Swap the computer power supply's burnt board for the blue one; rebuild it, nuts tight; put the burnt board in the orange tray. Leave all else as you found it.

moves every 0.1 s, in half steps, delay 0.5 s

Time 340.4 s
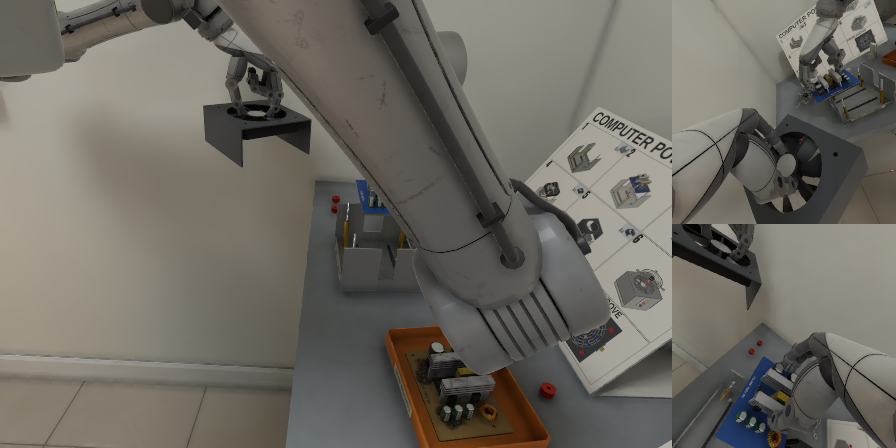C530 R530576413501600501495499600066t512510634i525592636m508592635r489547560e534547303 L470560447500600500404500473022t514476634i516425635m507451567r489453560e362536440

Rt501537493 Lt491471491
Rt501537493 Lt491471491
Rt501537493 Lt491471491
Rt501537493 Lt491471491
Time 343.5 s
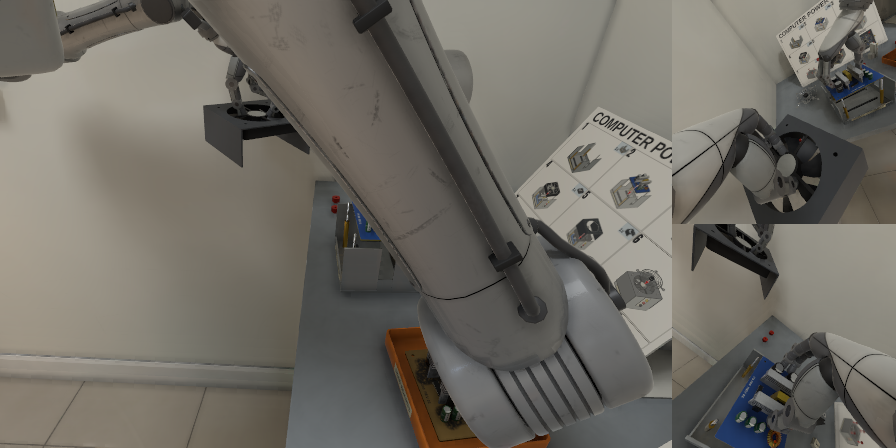C530 R528581403500600498495502600066t512510634i526592636m508592635r489547560e533548293 L470560447499600500404500473022t514476634i516425635m507451567r489453560e362536440

R500528496t501538493 Lt491471491
R498518496t501538492m498481496 Lt491471491
R498512498t501538492i500482498 Lt491471491
R500510500t501538492 Lt491471491
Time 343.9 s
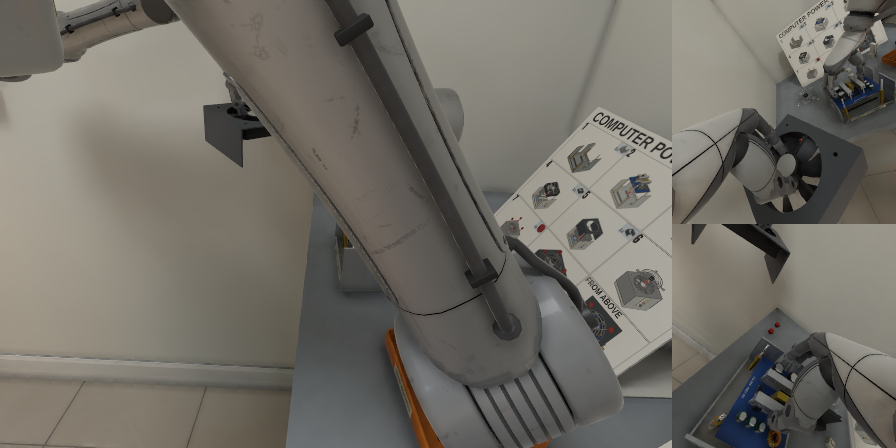C530 R528594403500600498495502600066t512510634i526592636m508592635r489547560e529551292 L470560447500600500404500473022t514476634i516425635m507451567r489453560e362536440

R500508498t500538492 Lt491471491
R500508498t500538492 Lt491471491
R500506498500502500500t500538492 Lt491471491
Rt500538492 Lt491471491
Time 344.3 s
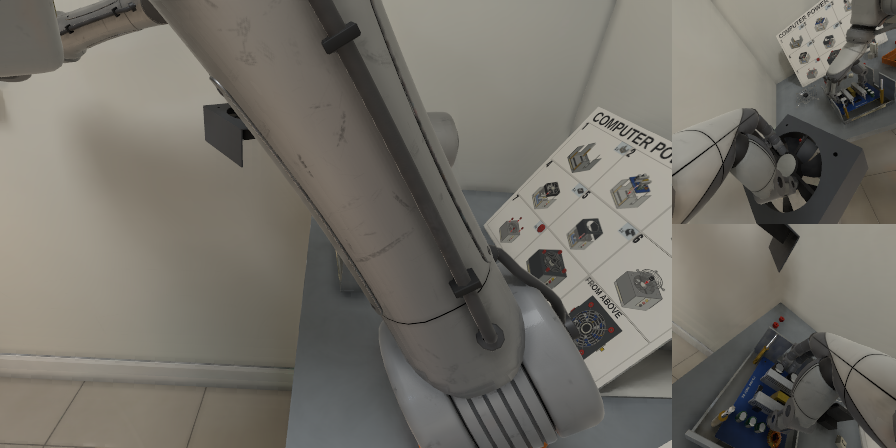C530 R528599402500600498495502600066t512510634i526592636m507592635r489547560e527552291 L470560447500600500404500473022t514476634i516425635m507451567r489453560e362536440

R498498498t500538492 Lt491471491
Rt500538492 Lt491471491
R498500498t500527496i501487499m498487498 Lt491471491
Rt500508500i500496500m499496500 Lt491471491
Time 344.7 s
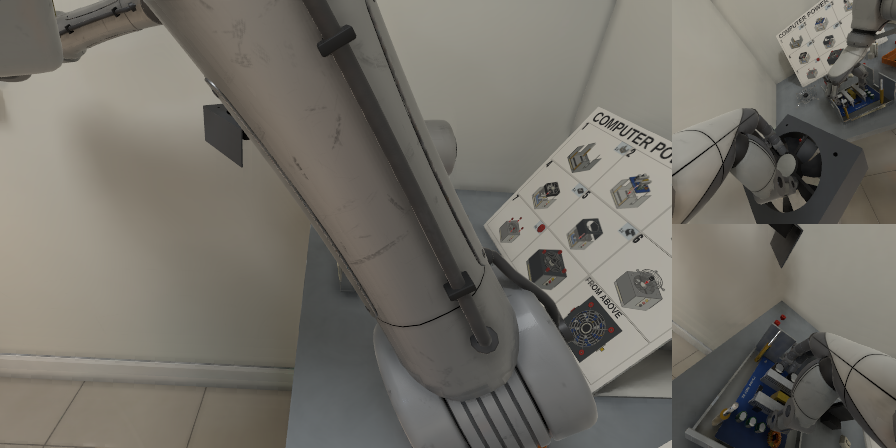C530 R528601403500600499495501600066t512510634i526592635m508591635r489547560e527553291 L470560447500600500404500473022t514476634i516425635m507451567r489453560e362536440

Rt500499500i500501500m500501500 Lt491471491
Lt491471491
Ri500501500m500501500 Lt491471491
R500498498t500501500i500501500m500501500 Lt491471491
Rt500498500i500503500m500503500 Lt491471491
Rt499494500i500507500m499507500r500498504 Lt491471491
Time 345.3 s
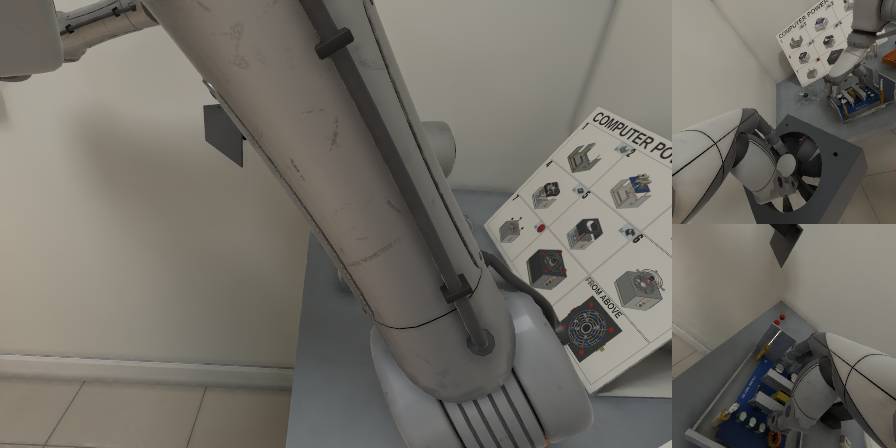C530 R528601403500600499496501600067t512509634i526592635m508592635r489547560e526553291 L470560447500600500404500473022t514476634i516425635m507451567r489453560e362536440

Rt499495500i500505500m499508500r500499505 Lt491471491
Rt500499500i500502500r500499506 Lt491471491
Ri500498500m498504500r500499506 Lt491471491
Rt500503500i500497500r500499505 Lt491471491
Rm498501499r500498504 Lt491471491
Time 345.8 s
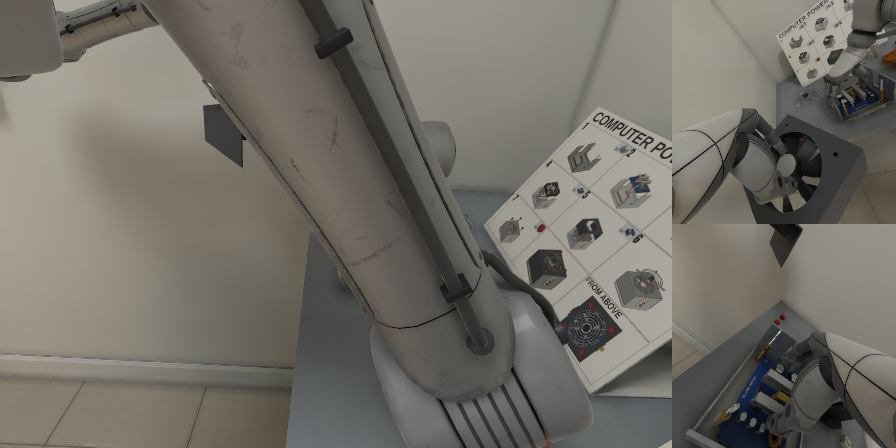C530 R528601403500600499496501600073t511506634i525596635m508595635r489547560e526553291 L470560447500600500404500473022t514476634i516425635m507451567r489453560e362536440

R500496498500500500500m499499499 Lt491471491
R500494498 Lt491471491
R500488498m500499500r500500501 Lt491471491
R500480498m500499500 Lt491471491
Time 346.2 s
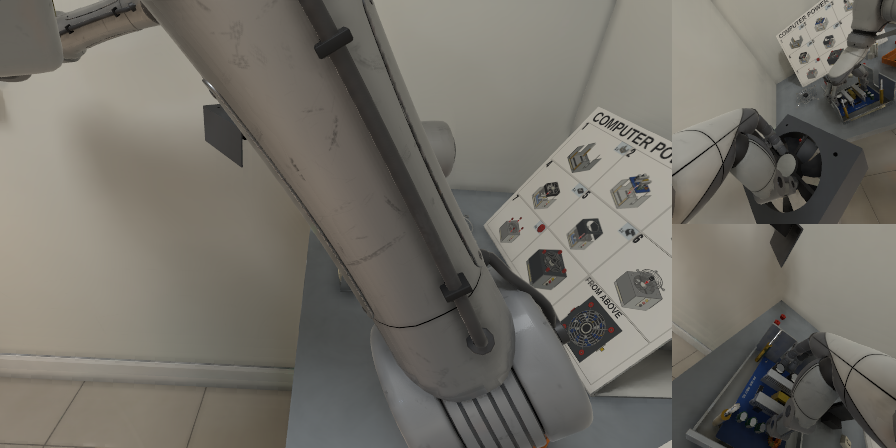C530 R528601403500600499496501600081t511504634i525599635m507602636r489545568e526553291 L470560447500600500404500473022t514476634i516425635m507451567r489453560e362536440

R500474498m500498501 Lt491471491
R498474498 Lt491471491
R498482498 Lt491471491
Rm500499500 Lt491471491
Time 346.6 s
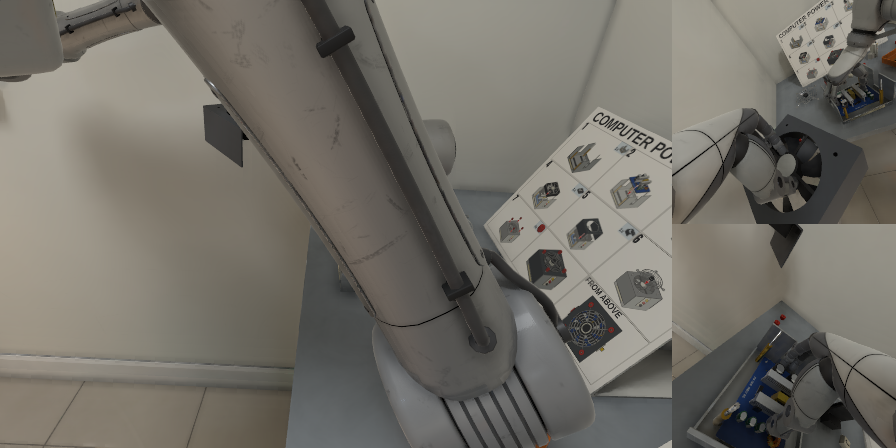C530 R528600403500600498495502600078t511505634i525597635m506601635r489543571e526553291 L470560447500600500404500473022t514476634i516425635m507451567r489453560e362536440

R500498498 Lt491471491
Lt491471491
Lt491471491
Ri500499500 Lt491471491
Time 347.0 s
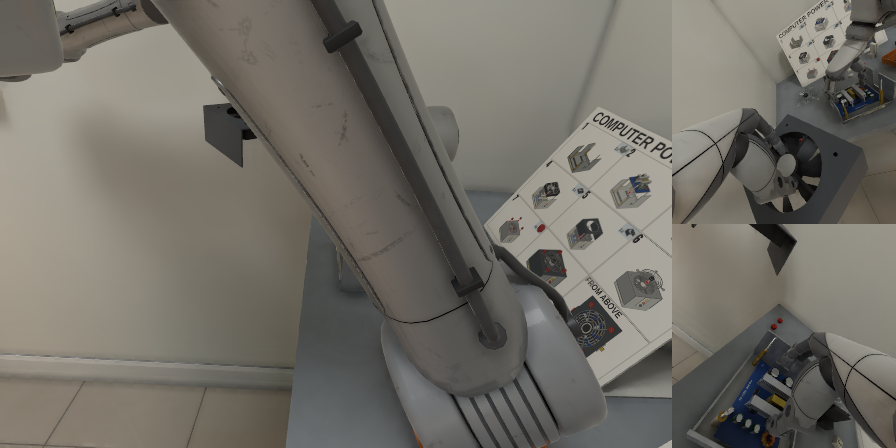C530 R528596403500600499496501600077t511505634i525597635m506599635r489543571e528552291 L470560447500600500404500473022t514476634i516425635m507451567r489453560e362536440

R500488498t501504500i500496500m500496500 Lt491471491
R500474498t501507500i500492500m500493500 Lt491471491
R498462498t502510500i500490500m500490500 Lt491471491
R498458498t502511500i500489500m500489500 Lt491471491
R508452500t502511500i500489500m500489500 Lt491471491
R520442505t502510500i500489500m500489500 Lt491471491
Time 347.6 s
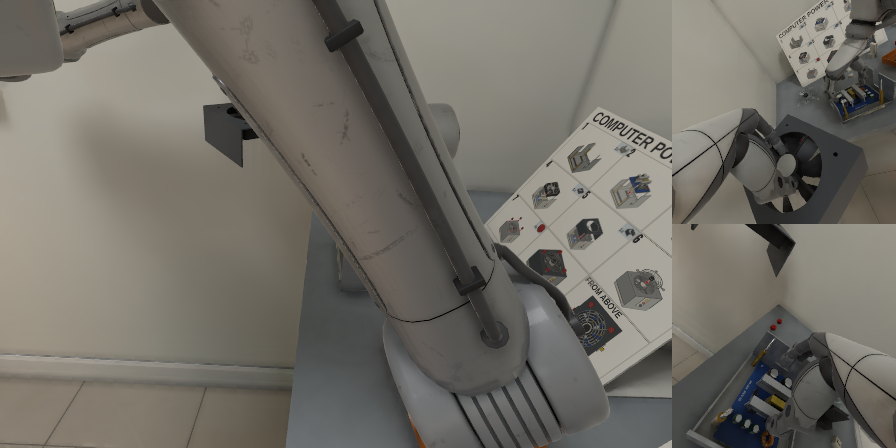C530 R528596403500600498496502600077t511505634i525597635m506599635r489543571e528552291 L470560447500600500404500473022t514476634i516425635m507451567r489453560e362536440

R548450512500498500500t501509500i500489500m500489500 Lt491471491
R579470519502498500500t501509500i500493500m500489500 Lt491471491
R599490526t501508500i500495500m500495500 Lt491471491
R605496526502498500500t500502500i500496500m500495500 Lt491471491
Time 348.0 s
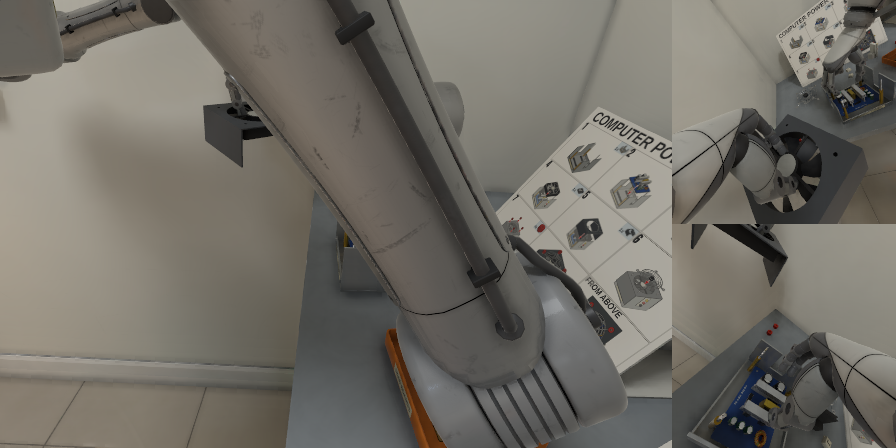C530 R528588403500600499496501600053t513516634i525585635m506587635r489543571e530550292 L470560447500600500404500473022t514476634i516425635m507451567r489453560e362536440

R593504524t500502500 Lt491471491
R577516519t500503499m500496499 Lt491471491
R550526512t501514496i499493498m500492497r500500497 Lt491471491
R524530505502500500500t500501500i501500500m501500500r500499500 Lt491471491
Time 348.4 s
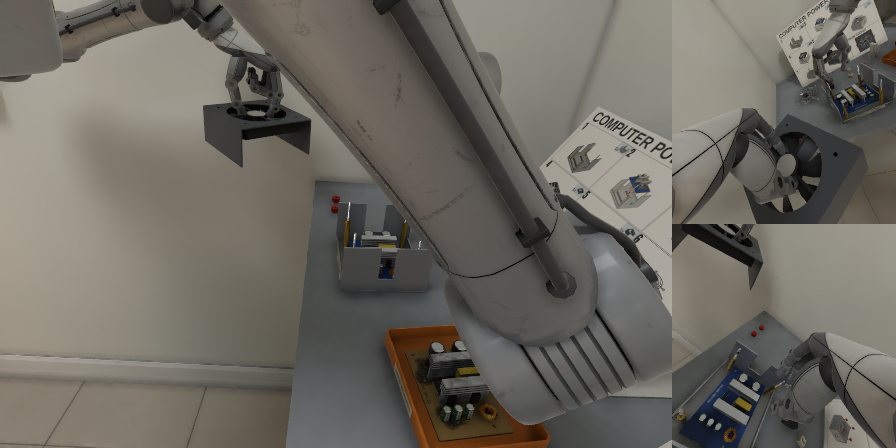C530 R541580406500600499495501600029t515528634i525573635m506573636r489543571e538545295 L470560447500600500404500473022t514476634i516425635m507451567r489453560e362536440

R506522500t500504499i500497499m500498499r500500499 Lt491471491
R500512498t499494502i501504501m500504501r500500502 Lt491471491
Rm500502501 Lt491471491
Ri500503501 Lt491471491
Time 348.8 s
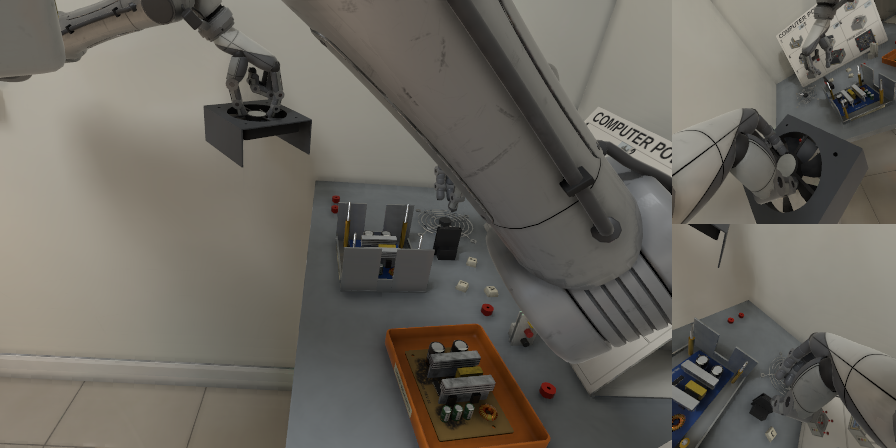C530 R560583411500600499494501600018t516534633i525568635m506568634r489543571e545537301 L470560447499600500404500473022t514476634i516425635m507451567r489453560e362536440

Lt491471491
Lt491471491
Lt491471491
Lt491471491
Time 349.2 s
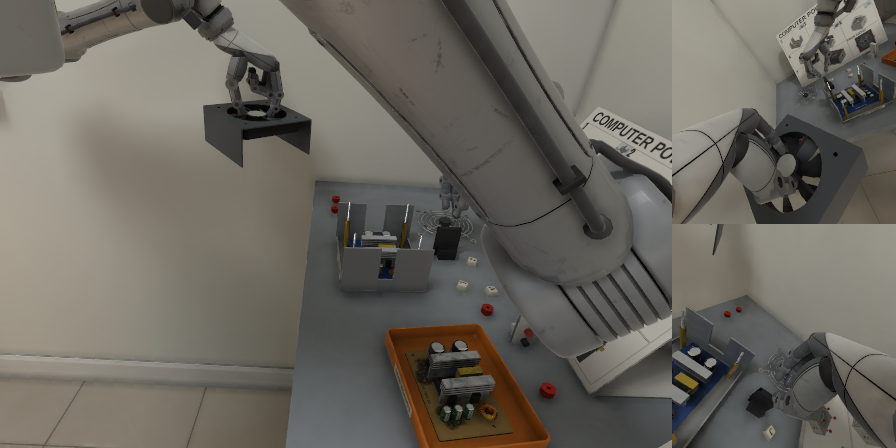C530 R561587412499600500494500600017t516535633i526568635m507568634r489543571e544538302 L470560446500600500404500473022t514476634i516425635m507451567r489453560e362536440

Lt491471491
Lt491471491
Lt491471491
R500510498 Lt491471491
R500530496500504500500 Lt491471491
R500540496 Lt491471491
R498540498500504498500 Lt491471491
R498536498 Lt491471491
R498534498 Lt491471491
R500530498 Lt491471491
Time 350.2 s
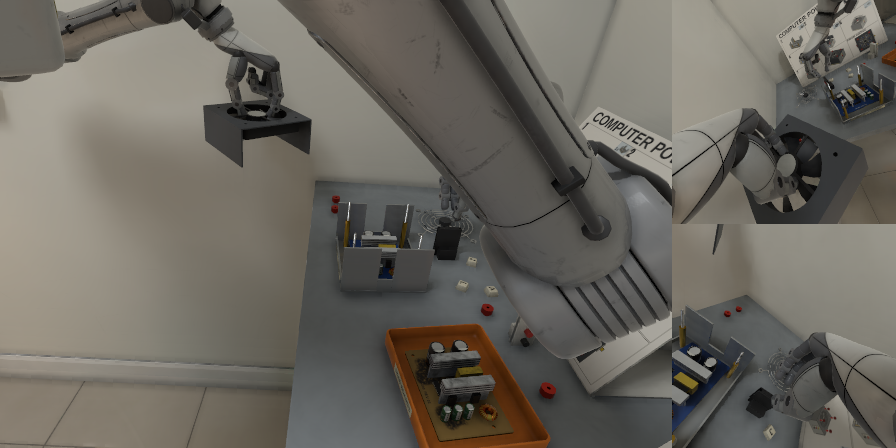C530 R561588412500600500494500600022t516532634i526570636m507570635r489543572e544538302 L470560447500600500404500473022t514476634i516425635m507451567r489453560e362536440

R498528498 Lt491471491
R498520498 Lt491471491
Lt491471491
Lt491471491
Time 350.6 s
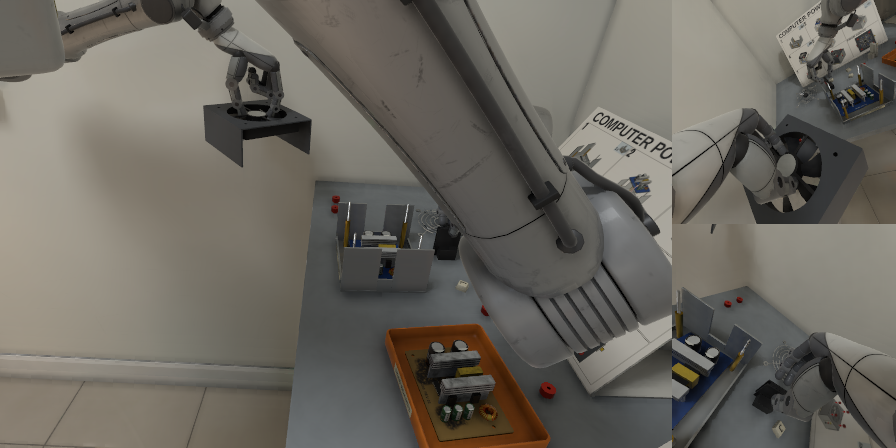C530 R561597411500600500496500600022t516532634i526570636m507570635r489543572e540542302 L470560447500600500404500473022t514476634i516425635m507451567r489453560e362536440

Lt491471491
R500498498i500499500m500499500 Lt491471491
Rt500503501i500496500m500496500 Lt491471491
Rt501504501i500494500m500495500 Lt491471491
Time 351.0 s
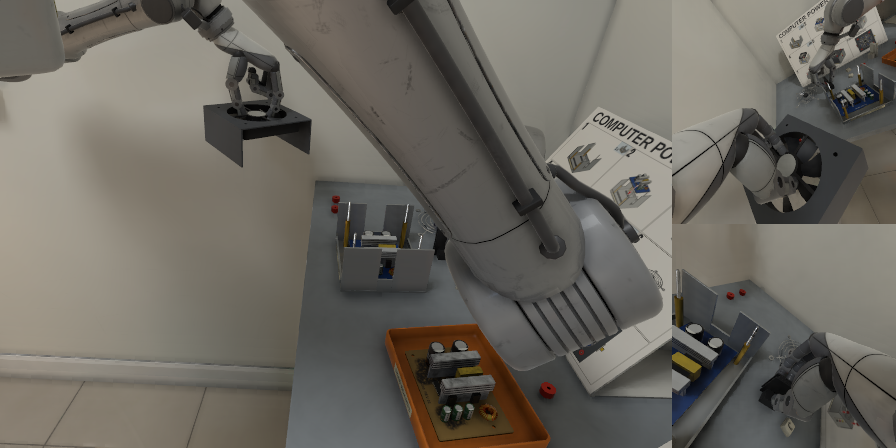C530 R561602411500600500496500600022t516532634i526570636m507570635r489543572e539543303 L470560447500600500404500473022t514476634i516425635m507451567r489453560e362536440

Ri500494500m500495500 Lt491471491
Rt500501500i500494500m500495500 Lt491471491
Ri500494500m500494500 Lt491471491
Ri500494500m500494500 Lt491471491
Ri500493499m500494499 Lt491471491
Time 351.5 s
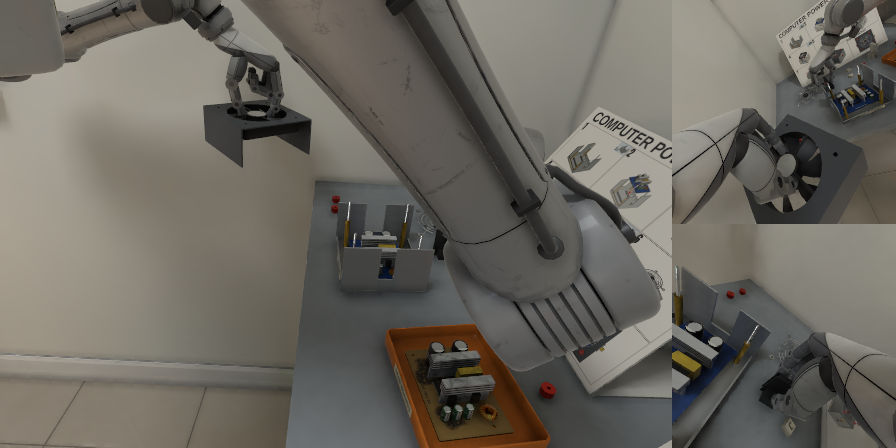C530 R561603411500600500496500600019t516533634i526568636m507567636r489543572e539543303 L470560447500600500404500473022t514476634i516425635m507451567r489453560e362536440

Rt501508498i499497498m500498498r500500499 Lt491471491
Rt501512497i499497498m499498498r500500497 Lt491471491
Rt502514496i499496498m499497498 Lt491471491
R498488498t501513497i499494498m499495498r500500497 Lt491471491
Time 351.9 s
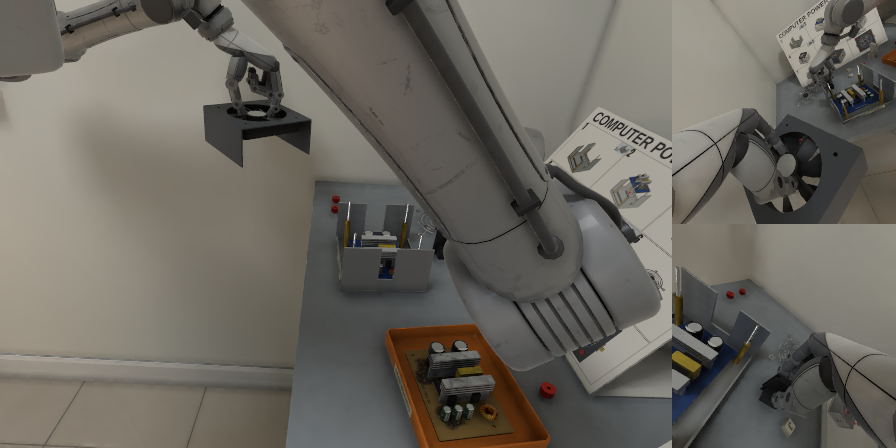C530 R561602411500600500496500600011t516534635i526561636m507561636r489543572e539543303 L470560447500600500404500473022t514476634i516425635m507451567r489453560e362536440

R498474498t501512497i498492498m500493498r500500497 Lt491471491
R500452498500500502500t501513496i498492497m500493497r500500497 Lt491471491
R500430498500500506500t501515495i498491497r500500497 Lt491471491
R498408500500498510500t501516494m499493496r500501497 Lt491471491
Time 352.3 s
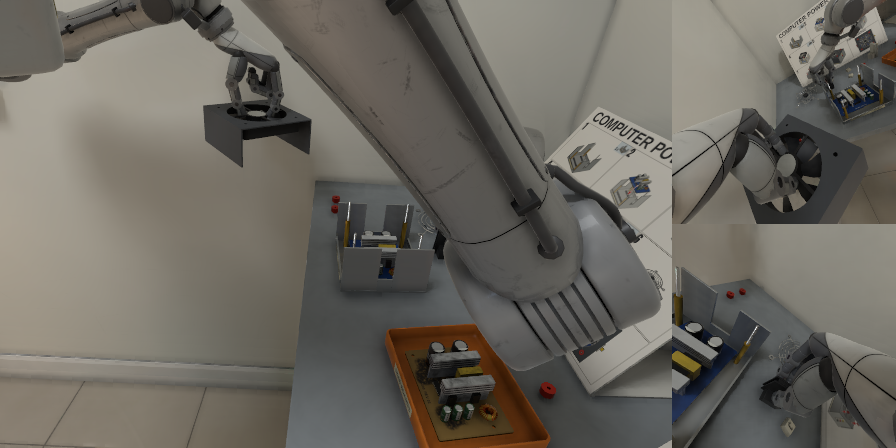C530 R561602411500600500496500600006t516537634i526559635m507559635r489543570e539543303 L470560447500600500404500473022t514476634i516425635m507451567r489453560e362536440

R492394500500498510500t501518494 Lt491471491
R468404505500498512500t501518494i497491496m499492496r500501498 Lt491471491
R433432511500498512500t501519493i497490496r500501498 Lt491471491
R405462518500498512500t501521493m500491496e483518523 Lt491471491
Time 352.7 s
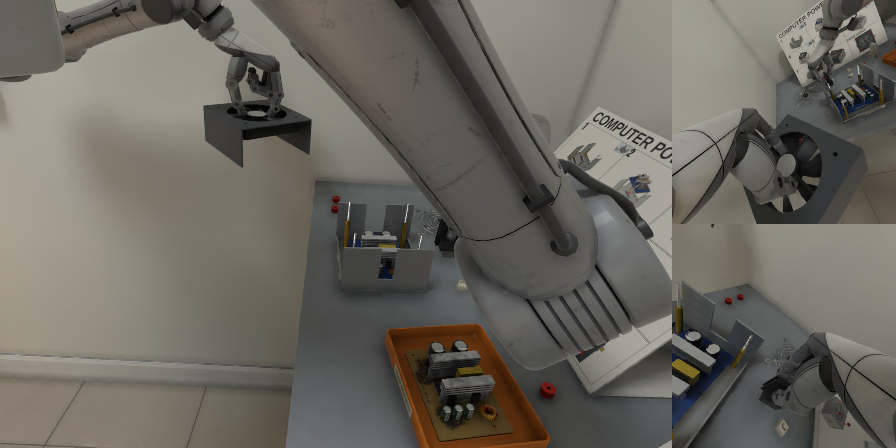C530 R561596411500600500497500600005t516537635i526558635m507558635r489543566e540542302 L470560447500600500404500473022t514476634i516425635m507451567r489453560e362536440

R391484520498498512500t501522492i498489495r500501498e469530527 Lt491471491
R397500518498498510500t501522492r500501498 Lt491471491
R411508514500498510500t501521492m499491495 Lt491471491
R436516509500498508500t501521492r500501499 Lt491471491
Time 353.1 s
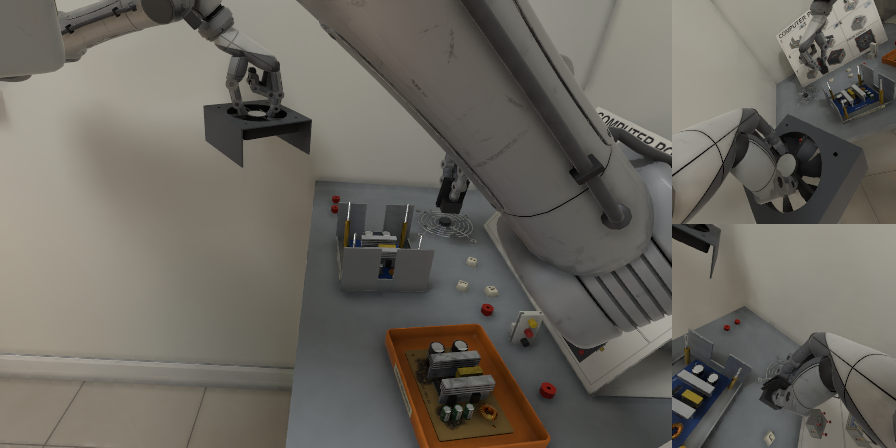C530 R557577412492600500495500600005t516537634i526558635m506558635r489544563e546536302 L470560446499600500404499473022t514476634i516425635m507451567r489453560e362536440

R464522505500498506500t501521492 Lt491471491
R484520501500500504500t501521492 Lt491471491
R494512500t501522492 Lt491471491
Rt501522493 Lt491471491
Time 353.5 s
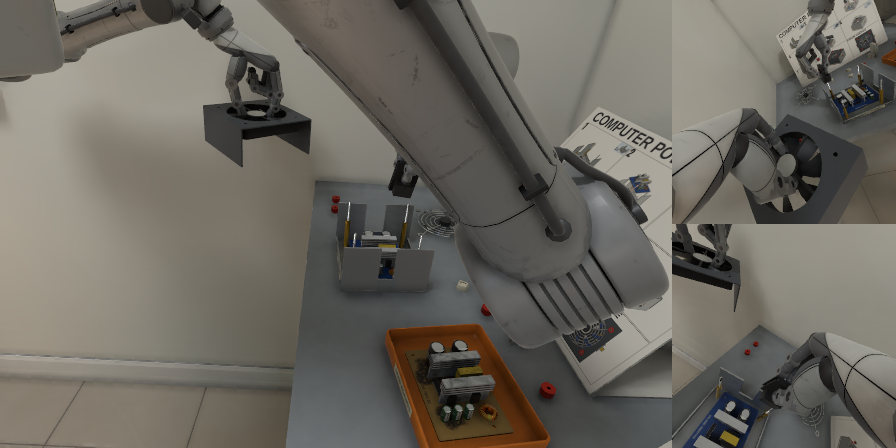C530 R534575417484599499494500600004t516538634i526558635m507558635r489546561e540542306 L470560447500600500404500473022t514476634i516425635m507451567r489453560e362536441

Rt501522492 Lt491471491
Rt500522492 Lt491471491
Rt500521492 Lt491471491
Rt500521492 Lt491471491
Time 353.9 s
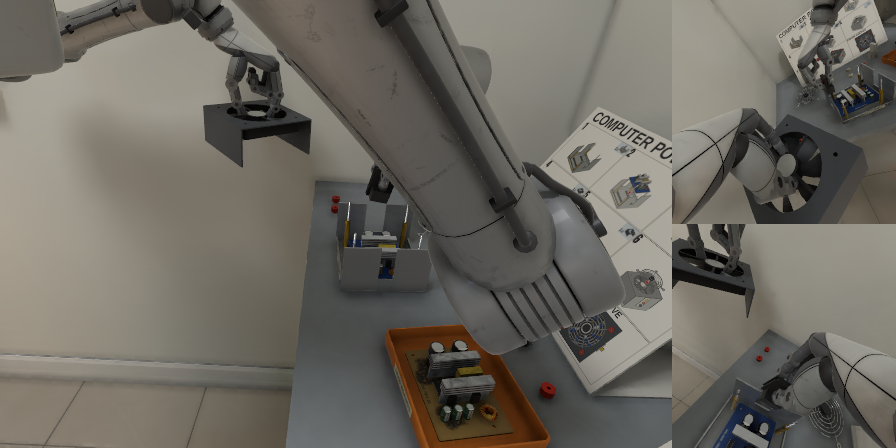C530 R529578418481598499494500600004t516538634i526558635m506558635r489547560e537544307 L470560447500600500404500473022t514476634i516425635m507451567r489453560e362536440

Rt500521492 Lt491471491
Rt500521492 Lt491471491
Rt500522492 Lt491471491
Rt500522492 Lt491471491
Rt500521492 Lt491471491
Rt500521492 Lt491471491
Rt500521492 Lt491471491
Rt500522492 Lt491471491
Rt499522492 Lt491471491
Rt499522492 Lt491471491
Rt499521492 Lt491471491
R498502498494502498500t499521492 Lt491471491
R500506502484508495500t499522492 Lt491471491
R500508504482508495500t499522492 Lt491471491
R500506502t499522492 Lt491471491
R498504498t499522492 Lt491471491
R498500498t499522492 Lt491471491
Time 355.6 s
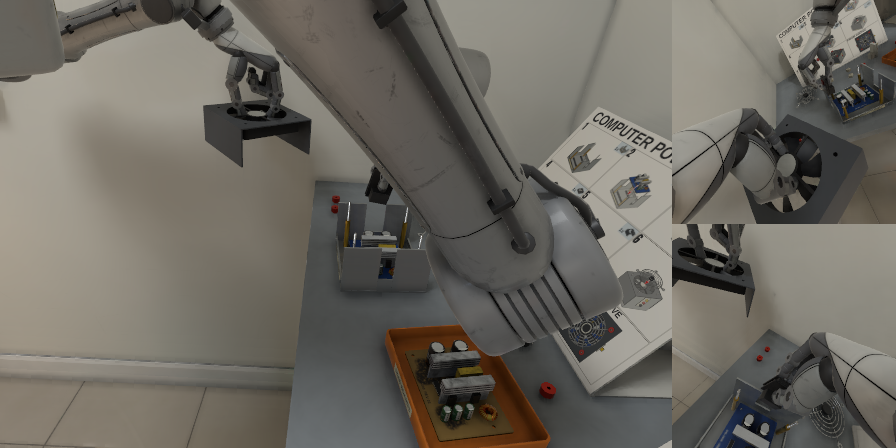C530 R529579418482598498494501600004t516538634i526558635m506558635r489547560e537544307 L470560447500600500404500473022t514476634i516425635m507451567r489453560e362536440

R500498500t499522492 Lt491471491
R500498502t499522492 Lt491471491
Rt498522492 Lt491471491
R498498502t498522492 Lt491471491
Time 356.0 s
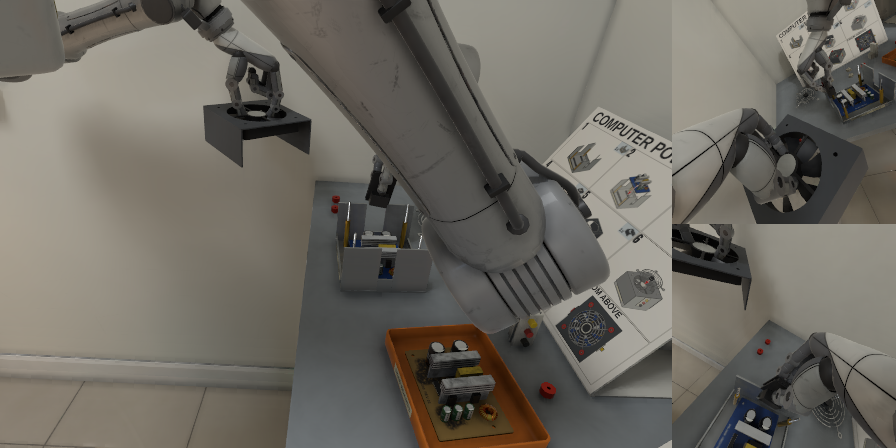C530 R529581418483598490498510599004t516538634i526558635m506558635r489547560e537544312 L470560447500600500404500473022t514476634i516425635m507451567r489453560e362536440

Rt498522492 Lt491471491
R500498500t498522492m500492496 Lt491471491
R500500498500502500500t498522492 Lt491471491
R500502496500506500500t498522492 Lt491471491
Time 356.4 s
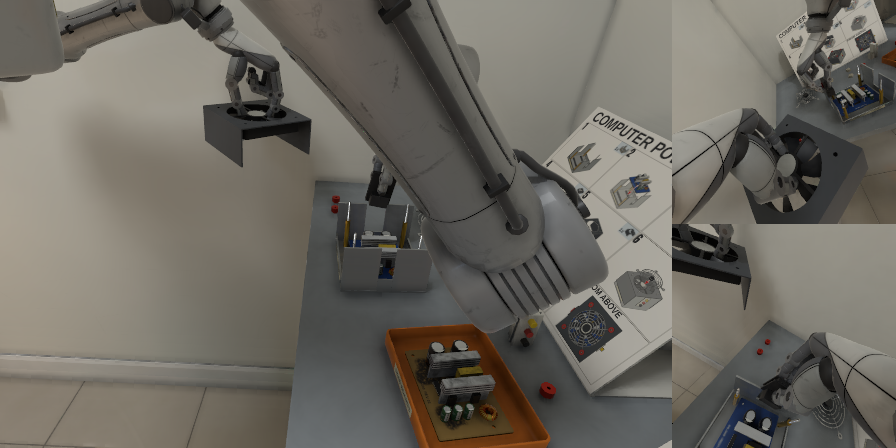C530 R529581419484598490498510599004t516538634i526558635m506558635r489547560e537544312 L470560447500600500404500473022t514476634i516425635m507451567r489453560e362536440

R502502494500508500500t498521492 Lt491471491
R502500494500510498500t498521492 Lt491471491
R498502496500508490500t498522492 Lt491471491
R490502498501504480500t498522492 Lt491471491
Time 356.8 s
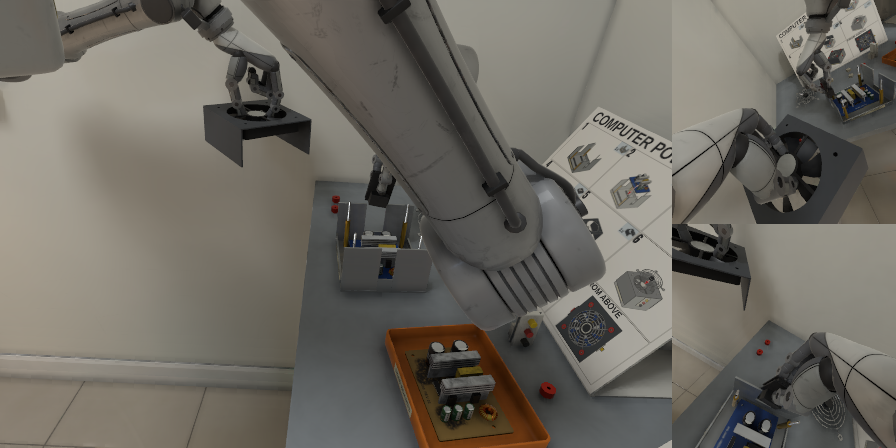C530 R529581419484598490498510599004t516538634i526558635m507558635r489547560e537544313 L470560447500600500404500473022t514476634i516425635m507451567r489453560e362536440

R490500498501498480500t498521492 Lt491471491
R492500498500492488500t498521492 Lt491471491
R496500496500488496500t498521492 Lt491471491
R500500496500488498500t498522492 Lt491471491
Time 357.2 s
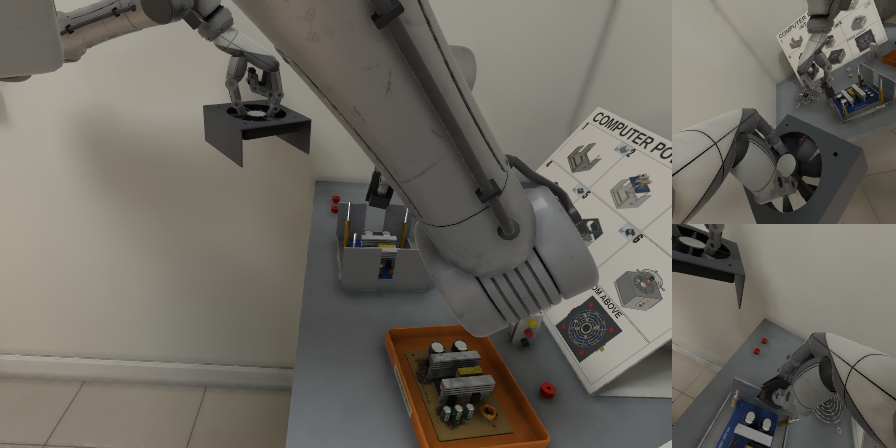C530 R529581419484598491504510599004t516538634i526558635m507558635r489547560e536545312 L470560447500600500404500473022t514476634i516425635m507451567r489453560e362536440

R500498496500488498500t498522492 Lt491471491
R498498496500488498500t498522492 Lt491471491
R498498496500490500500t497521492 Lt491471491
R498498496500490500500t497521492 Lt491471491
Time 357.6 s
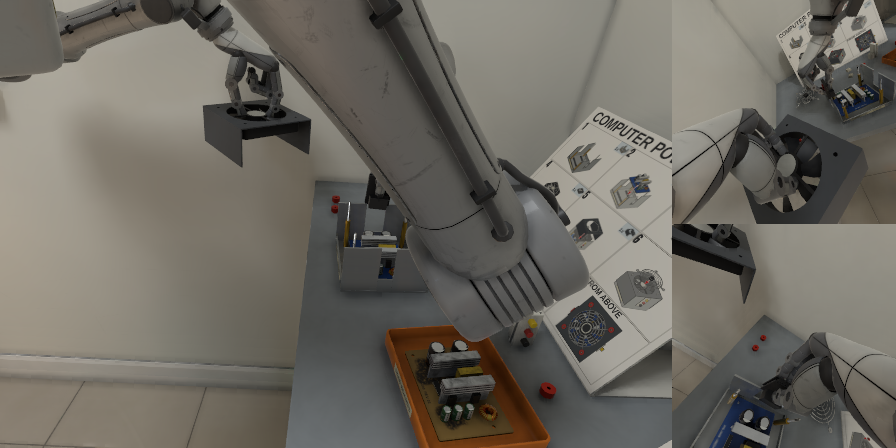C530 R528582419495599491501509600004t516538634i526558635m507558635r489547560e535545312 L470560447500600500404500473022t514476634i516425635m507451567r489453560e362536440

R496500496500498496500t497521492 Lt491471491
R494502498500510492500t497521492 Lt491471491
R494502498500514492500t497521492 Lt491471491
Rt497521492 Lt491471491
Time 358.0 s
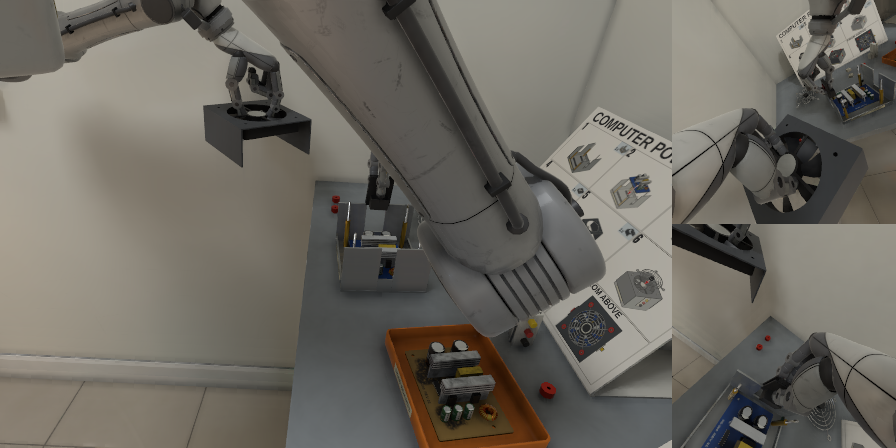C530 R528582418497600491494509599004t516538634i526558635m507558635r489547560e536544312 L470560447500600500404500473022t514476634i516425635m507451567r489453560e362536440

R498498498t497521492 Lt491471491
Rt497521492 Lt491471491
Rt497521492 Lt491471491
R498502498t497521492 Lt491471491
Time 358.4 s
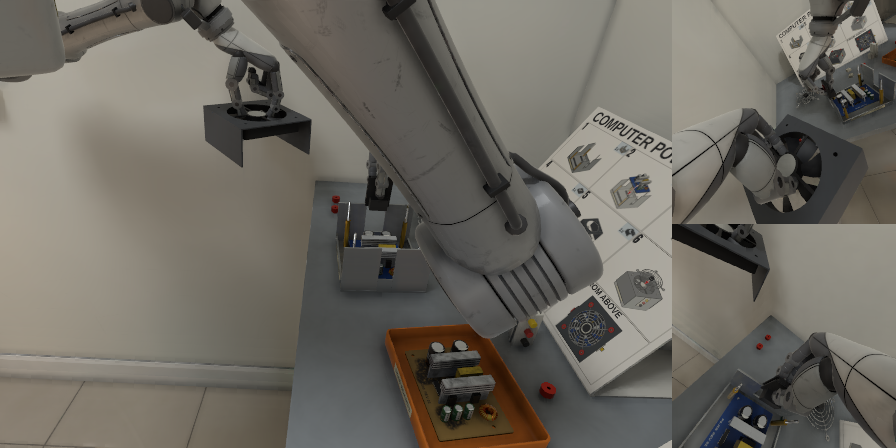C530 R528583418501600491497509600004t516538634i526558635m507558635r489547560e535545312 L470560447500600500404500473022t514476634i516425635m507451567r489453560e362536440

R498510498500502498500t497521492 Lt491471491
R498518498t497521492 Lt491471491
R498524498t497521492 Lt491471491
R498528496t497521492 Lt491471491
R498528496t497521492 Lt491471491
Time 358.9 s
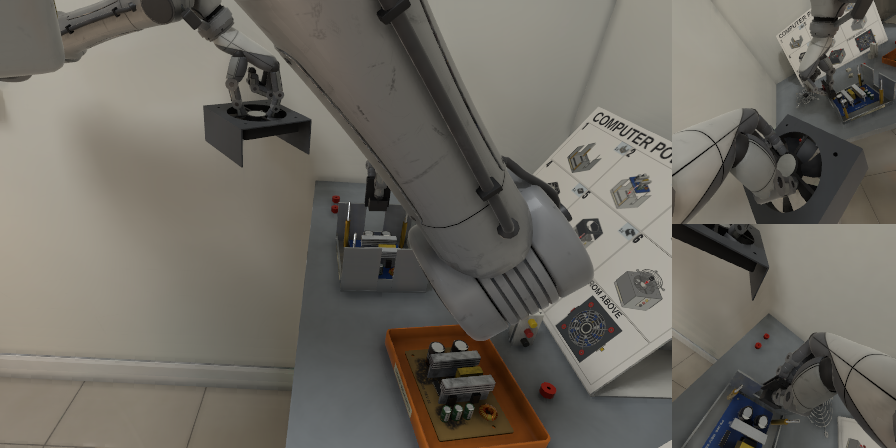C530 R527583418501600491498509600004t516538634i526558635m507558635r489547560e535545312 L470560447500600500404500473022t514476634i516425635m507451567r489453560e362536440

R496528496t497521492 Lt491471491
R496530496t497521492 Lt491471491
R498526496t497521492 Lt491471491
R498522496502502500500t496521492 Lt491471491
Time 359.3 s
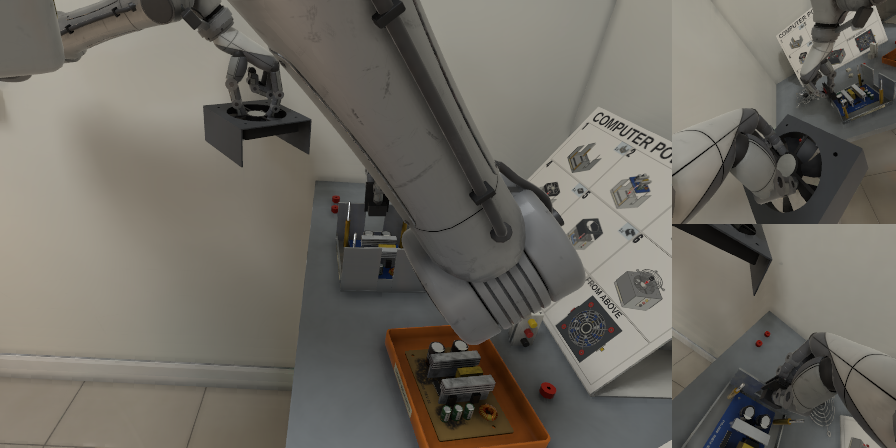C530 R528587419502600491499509600004t516538634i526558635m507559635r489547560e533547312 L470560447500600500404500473022t514476634i516425635m507451567r489453560e362536440

R498516496t496521492 Lt491471491
R498510496t496521492 Lt491471491
R500506496t496521492m499490495 Lt491471491
Rt496521492 Lt491471491
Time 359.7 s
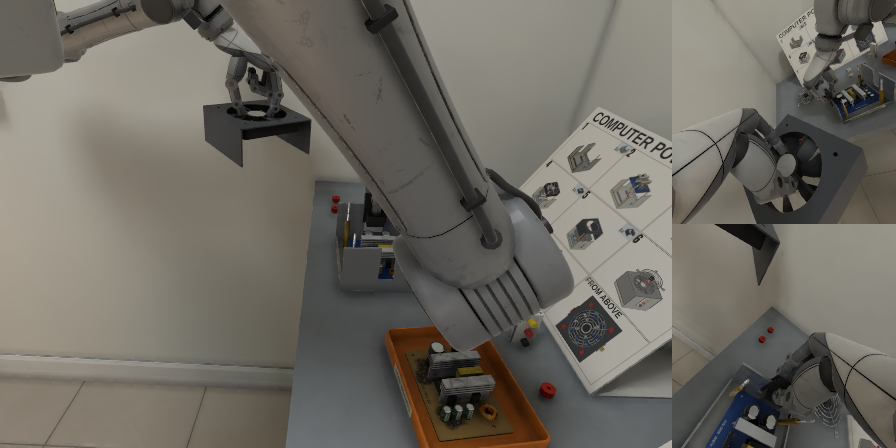C530 R527592419502600490499510600005t517538634i526558635m507559635r489547560e532548311 L470560447500600500404500473022t514476634i516425635m507451567r489453560e362536440

Rt496521492 Lt491471491
Rt496521492 Lt491471491
Rt496520493 Lt491471491
Rt498510497i498495498m500495498 Lt491471491
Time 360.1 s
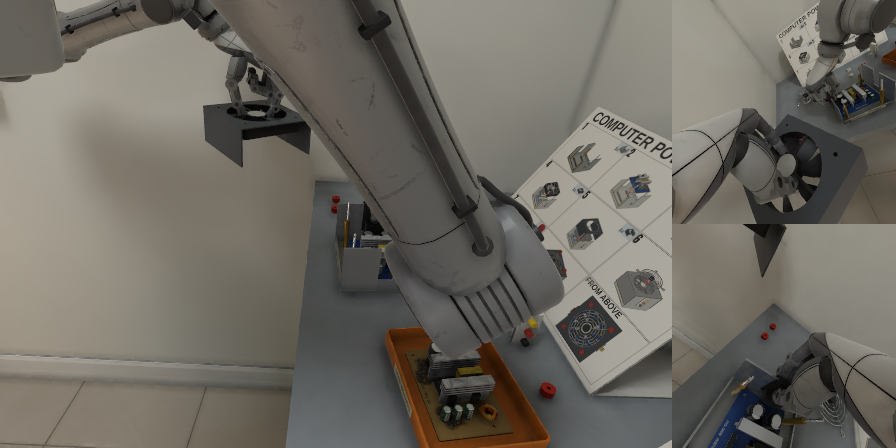C530 R527596419502600491500509600005t517538634i526558635m507559635r489547560e530549311 L470560447500600500404500473022t514476634i516425635m507451567r489453560e362536440

Rt500499500i500501500m500499500 Lt491471491
Rm500501500 Lt491471491
Rt500499500 Lt491471491
Rt500499500i500501500m500501500 Lt491471491
Rt500499500i500501500m500501500 Lt491471491
Rt499495499i500506499m500506499r500499501 Lt491471491
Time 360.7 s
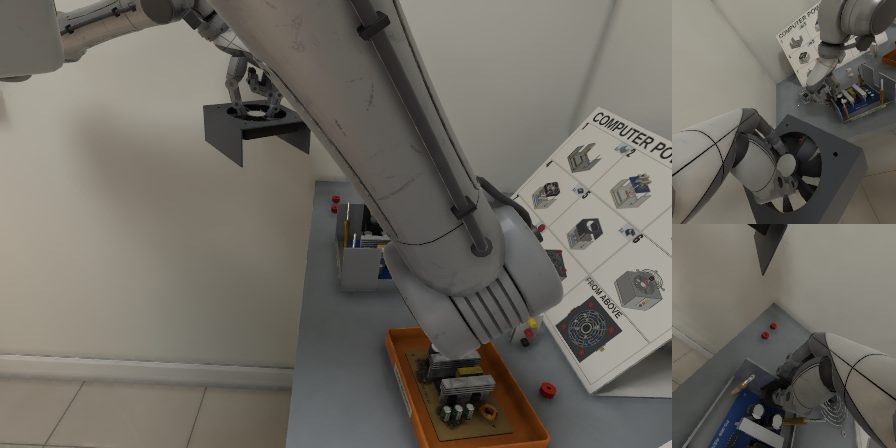C530 R527596419502600491500509600006t516538634i526559635m507560636r489547560e530549311 L470560447500600500404500473022t514476634i516425635m507451567r489453560e362536440

Rt499492500i500510500m500510499r500498505 Lt491471491
Rt499492500i499511500m500510499r500499506 Lt491471491
Rt499496500r500499507 Lt491471491
Rt500499500r500499506 Lt491471491
Rr500499505 Lt491471491
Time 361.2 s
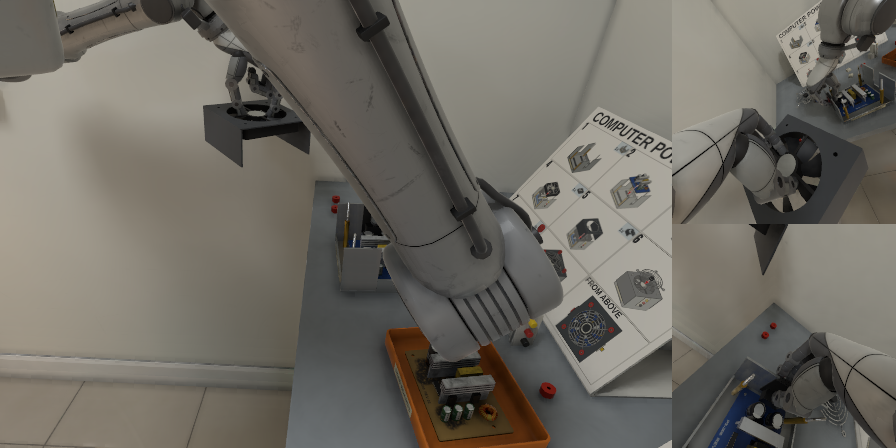C530 R527596418502600491500509600010t516536634i527561635m507562636r489547560e530549310 L470560447500600500404500473022t514476634i516425635m507451567r489453560e362536440

Rr500499503 Lt491471491
R498496498 Lt491471491
Lt491471491
R500496498 Lt491471491
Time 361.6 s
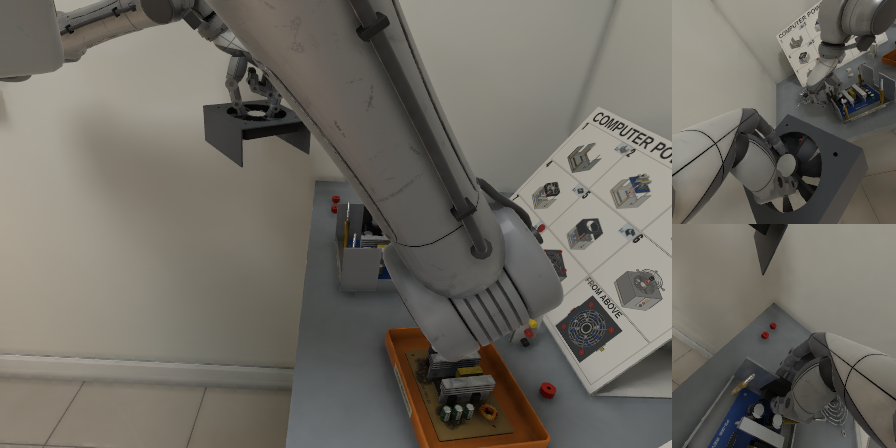C530 R527596418502600491500509600028t515528634i526572635m507572635r489545567e530549310 L470560447500600500404500473022t514476634i516425635m507451567r489453560e362536440

R500488498 Lt491471491
R500476498 Lt491471491
R498464498 Lt491471491
R500460498 Lt491471491
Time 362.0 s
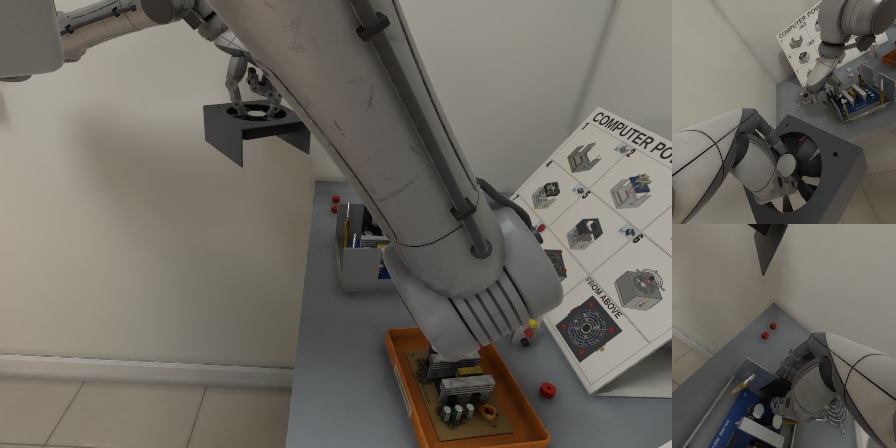C530 R527596418502600491500509600028t515528634i526572635m507572635r489543571e530549310 L470560447500600500404500473022t514476634i516425635m507451567r489453560e362536440

R504450492 Lt491471491
R511440484502498500500 Lt491471491
R526446461 Lt491471491
R549468434502498502500 Lt491471491
